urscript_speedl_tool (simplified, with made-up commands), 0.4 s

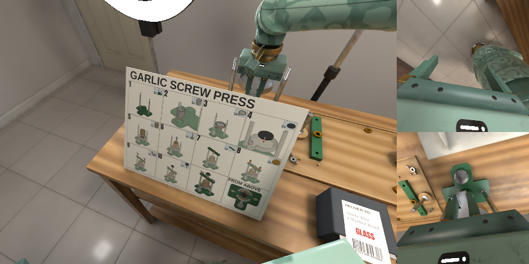R 162 340 419, 0 100 -1, -94 0 34, 21. L -376 647 -62, 0 100 0, 97 0 23, 110. Base. Camera 1303, 0 78 63, 100 0 0

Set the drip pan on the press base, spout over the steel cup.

right: speedl(in_tool([-0.002, 0.001, 0.137, 0.00, 0.00, 0.00]), a=5)
right: rq_move(254)
left: speedl(in_tool([0.000, 0.000, 0.000, 0.00, 0.00, 0.00]), a=5)
left: rq_move(0)
set_base([0.000, 0.000, 0.000])
